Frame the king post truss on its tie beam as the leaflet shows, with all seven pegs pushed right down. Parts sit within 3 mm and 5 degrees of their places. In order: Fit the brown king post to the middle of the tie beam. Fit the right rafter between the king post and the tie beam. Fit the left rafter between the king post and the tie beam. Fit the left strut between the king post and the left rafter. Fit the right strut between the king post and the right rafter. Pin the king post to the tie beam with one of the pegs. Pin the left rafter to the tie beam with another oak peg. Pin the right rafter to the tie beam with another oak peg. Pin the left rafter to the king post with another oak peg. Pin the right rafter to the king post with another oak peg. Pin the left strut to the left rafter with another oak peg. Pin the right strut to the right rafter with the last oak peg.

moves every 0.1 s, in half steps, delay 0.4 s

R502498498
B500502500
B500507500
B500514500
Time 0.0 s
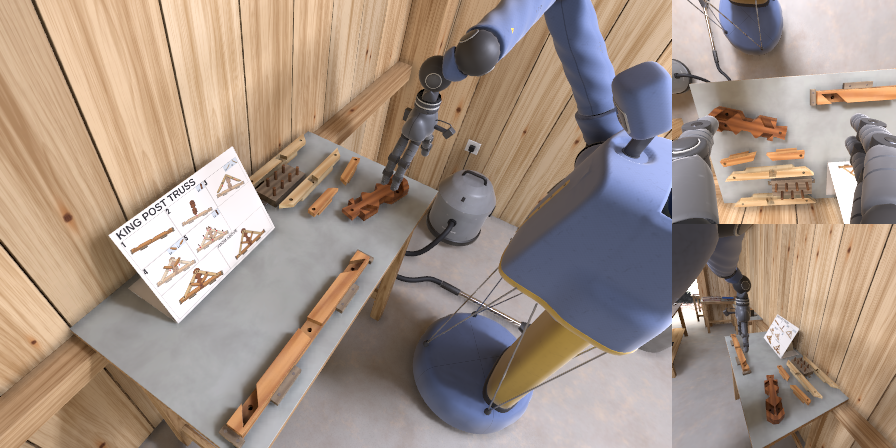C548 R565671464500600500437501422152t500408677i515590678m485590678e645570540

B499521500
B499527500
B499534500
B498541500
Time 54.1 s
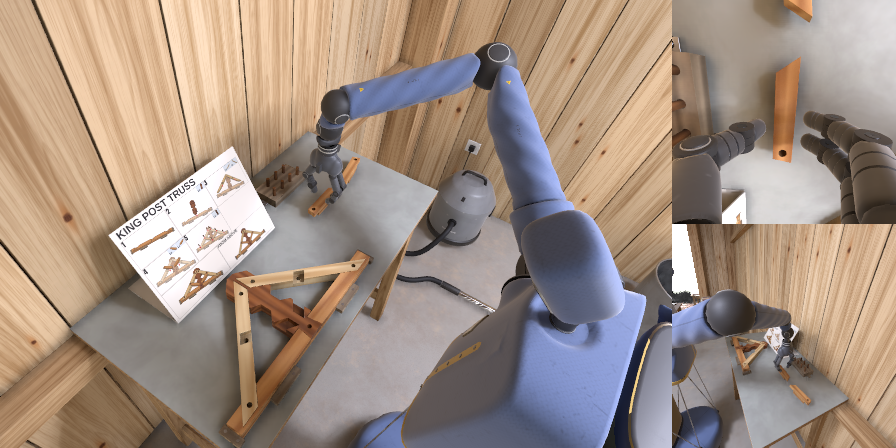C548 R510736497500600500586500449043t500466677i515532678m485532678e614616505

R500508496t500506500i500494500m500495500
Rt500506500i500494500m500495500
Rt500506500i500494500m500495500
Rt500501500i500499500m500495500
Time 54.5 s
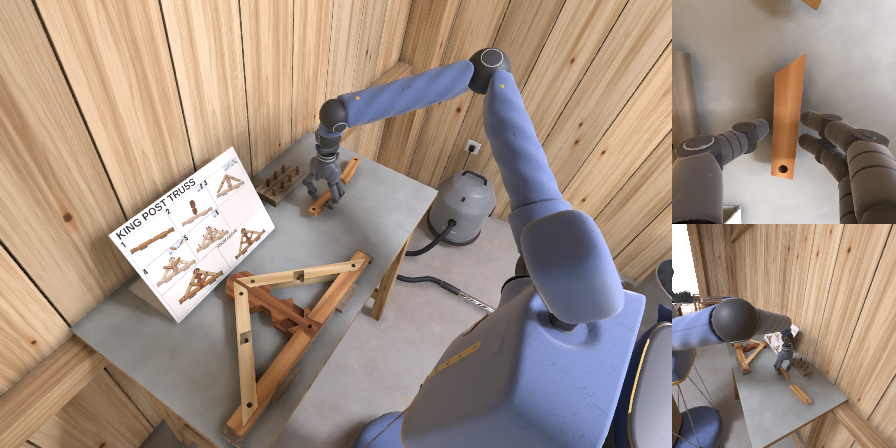C548 R509744497500600500586500449035t500471677i515528678m485529678e612621507

Rt500512495i500491496m500492497
Rt500523490i500482493m500483494
R500496496t500533484i500475489m500476490
R500488496t500531485i500475490
R500478496
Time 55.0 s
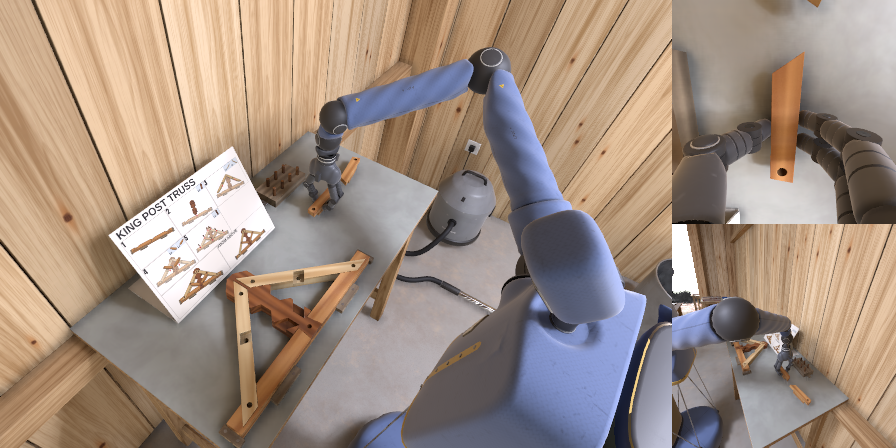C548 R509745497500600500586500449027t500475677i515524679m485524679e612621507

R500460498m500476490
R501444492
R493438467500504498500
R484442438498508498500
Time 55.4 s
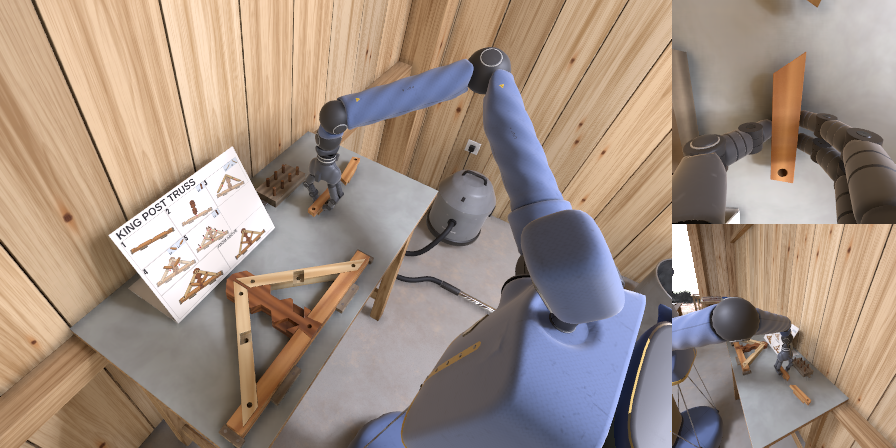C548 R509744497500600500586500449023t500477676i515523678m485523678e612620507

R476462413498512498500e464478480
R475480401498514496500e454484481
R472490397498514496500e447494483
R472496395498514498500e445500483
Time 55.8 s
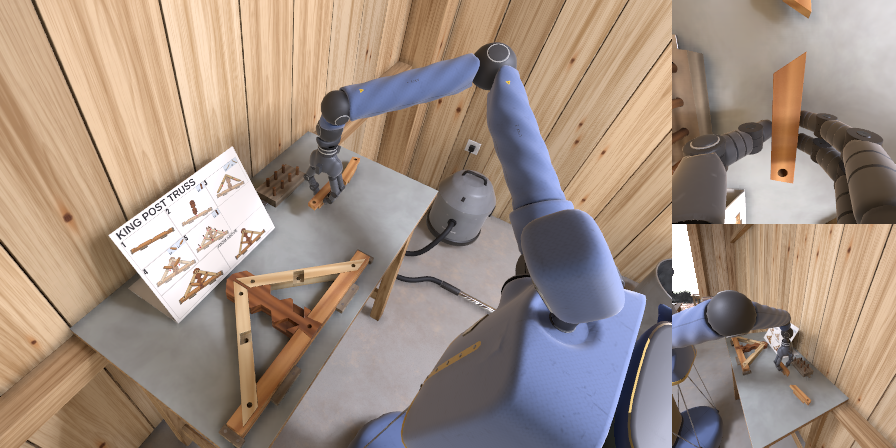C548 R509736496500600500586500449023t500477676i515523678m485523678e613616505

R474498395498516498500e445502483
R474498393496516498500e443502482
R474498395496514498500e442504480
R474498395496514498500e440504476
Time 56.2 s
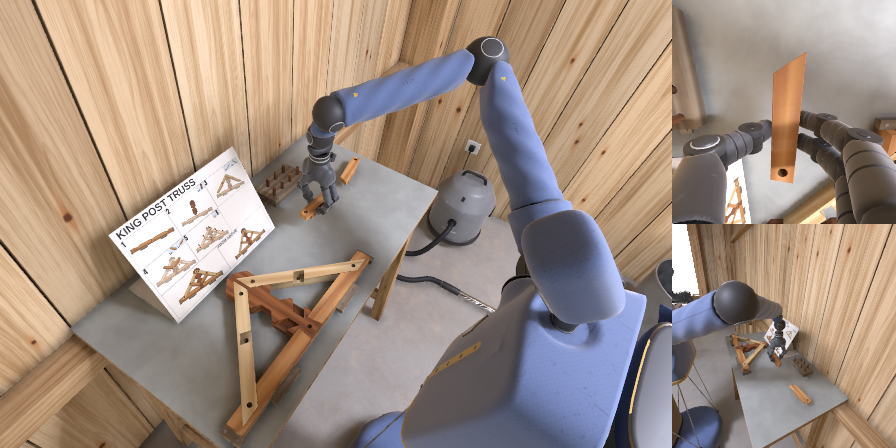C548 R504729475502600499580498440023t500477676i515523678m485523678e604612500

R474498397498514498500
R474496397498514498500
R474498397496516498500
R474498397496516498500e441506470
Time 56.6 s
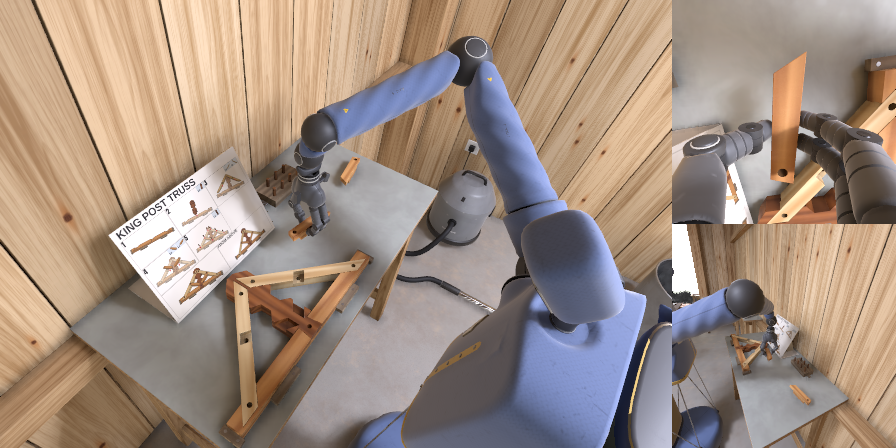C548 R498729453503600498572496431023t500477676i515523678m485523678e591611495

R474498397496514500500
R474496395496514500500
R474498395496516498500
R474498397496516498500e438512460
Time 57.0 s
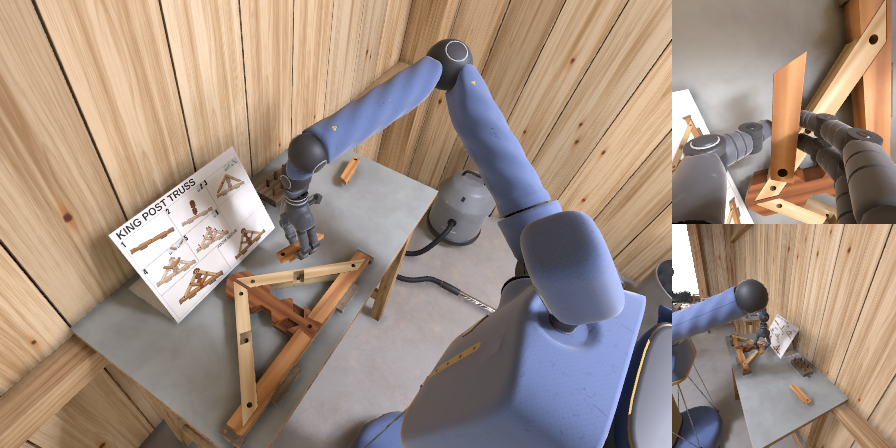C548 R493729434505600497565495425023t500477676i515523678m485523678e577611489

R474498397496514500500e440508456
R476498397496514500500
R476500399496514500500
R477502409498514500500
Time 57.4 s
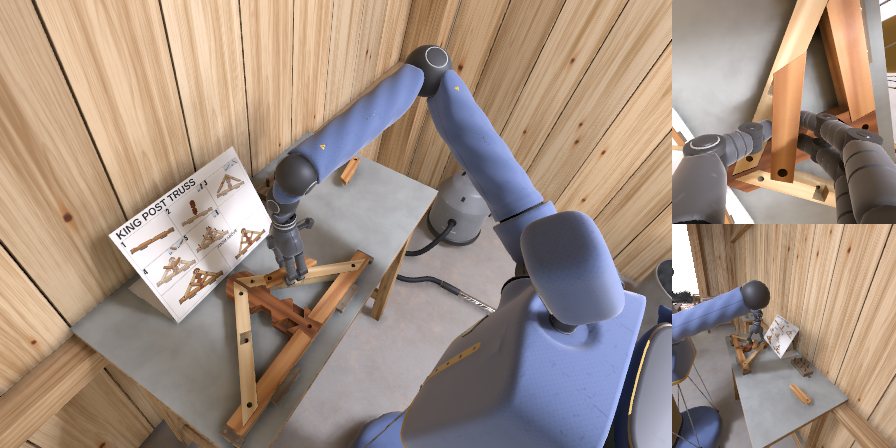C548 R487729412505600494556492418023t500477676i515523678m485523678e563613480

R481504424498510500500
R486510436498508500500e463516468
R492512459e478512482
R496510478
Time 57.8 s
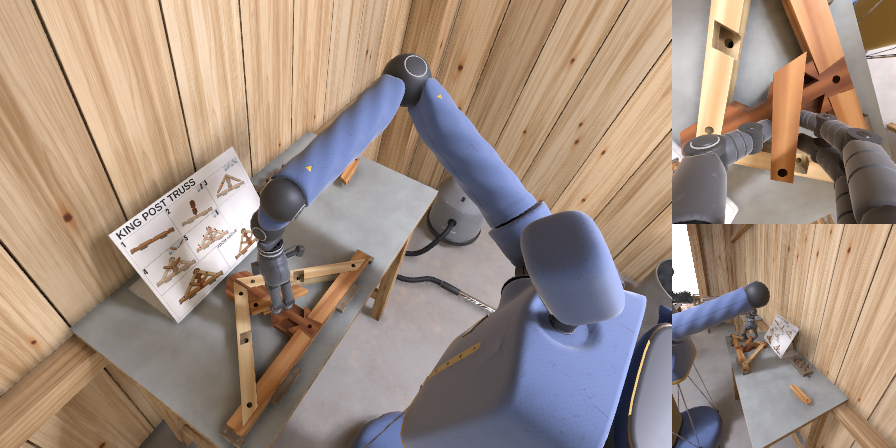C548 R481729387506599491545490411023t500477676i515523678m485523678e549615470

R499506490
hold
hold
hold
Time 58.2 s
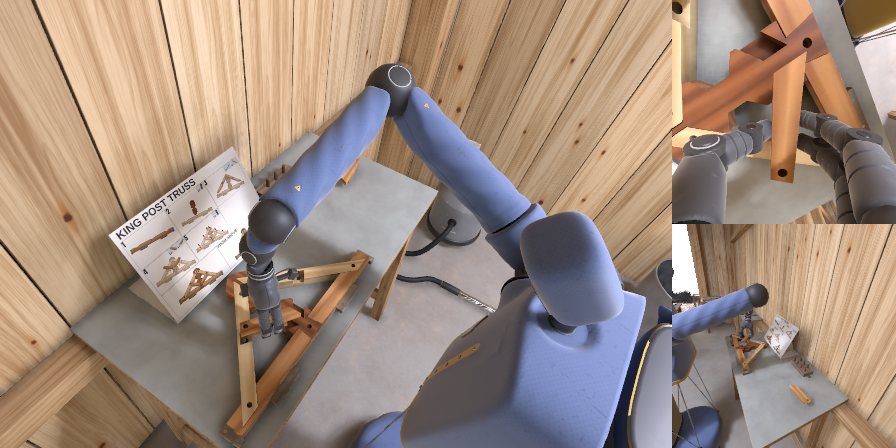C548 R478732374506599490540489409023t500477676i515523678m485523678e541617462

R498512498498500498500
R498528498496500498500
R500534498
R500528500
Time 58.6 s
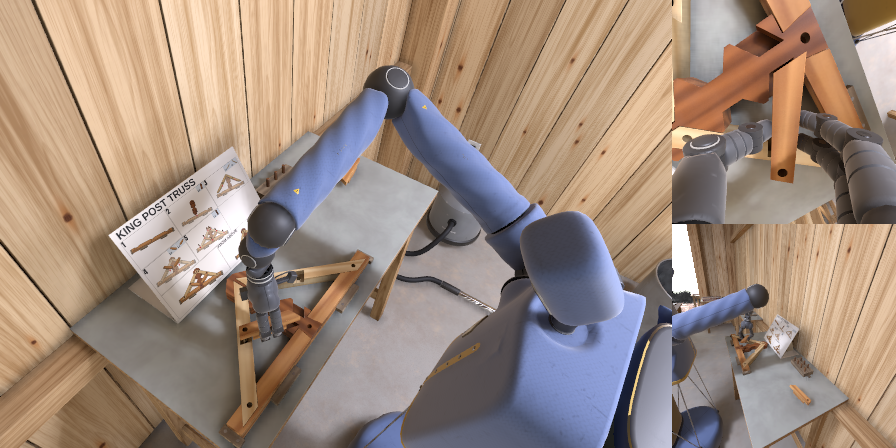C548 R477733373505599490540489409023t500477676i515523678m485523678e541618462

R500518500
R500510498
R498504500
R496500504
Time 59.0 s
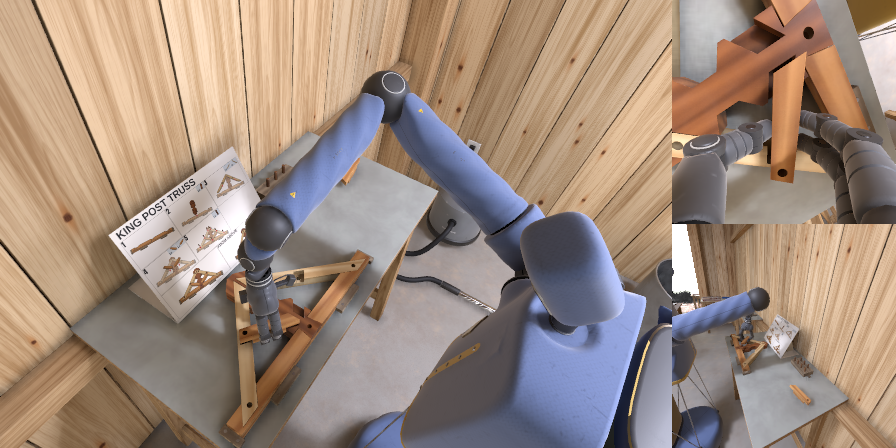C548 R477738373507599488540486409023t500477676i515523678m485523678e539622463

R498500504
R498502500504500502500t500529487m500475490
R500506496512500505500
R501508494515500508500
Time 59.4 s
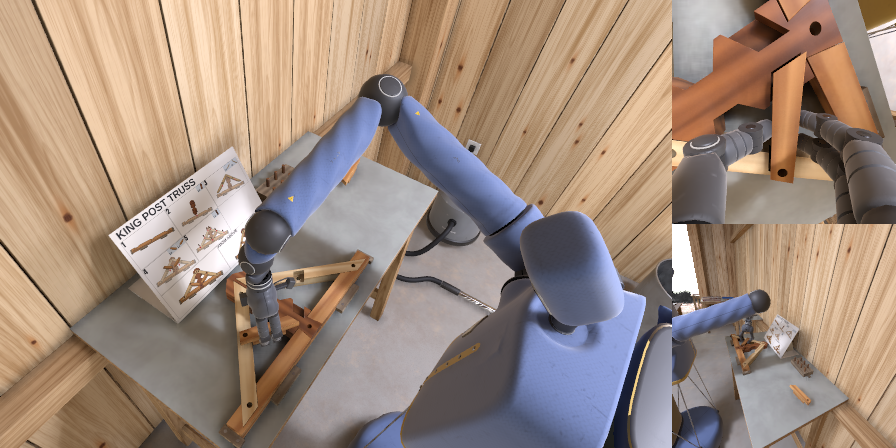C548 R477741374507599488540486409023t500477676i515523678m485523678e539624464

R503510492514500505500
R503508490510500505500
R503508492506500503500
R505508494
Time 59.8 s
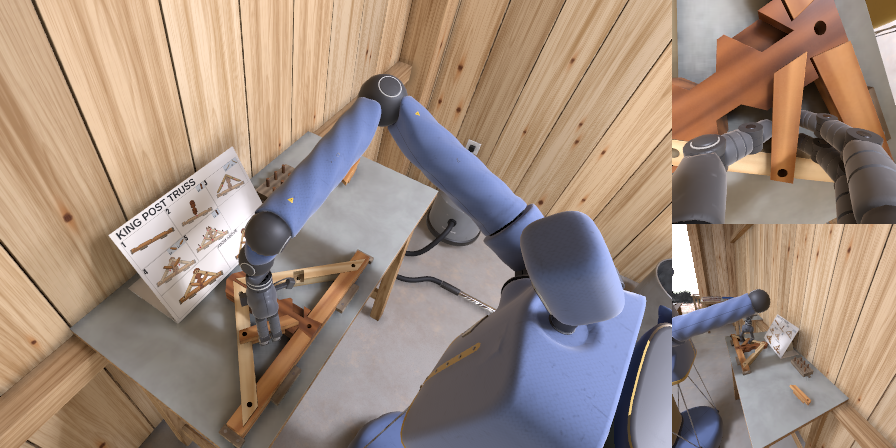C548 R476742374505600491540490409023t500478676i515523678m485523678e538623462

R503506494
hold
hold
Rt500523491i500481493m500481493
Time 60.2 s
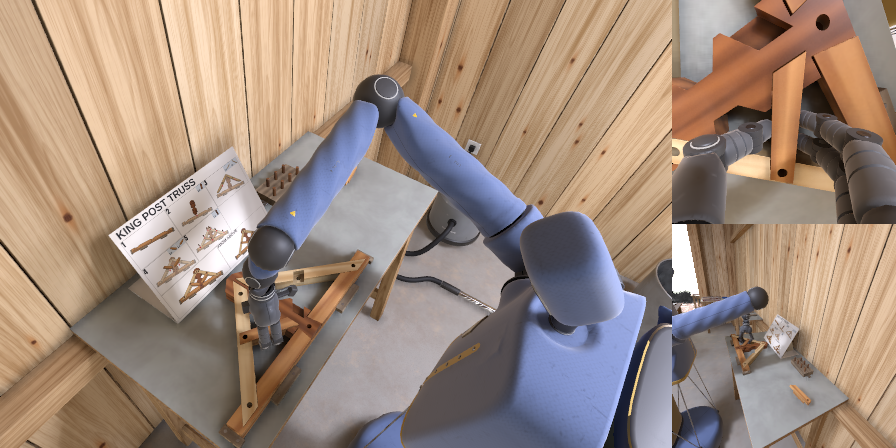C548 R477744374501600499540498408023t500477676i515523678m485523678e535622458

Rt500508497i500493498m500493498
Rt500499500i500501500m500501500
Rt500498500i500502500m500502500
Rt500498500i500504500m500503500
Rt500497500i500504500m500504500
Rt500495500i500504500m500504500
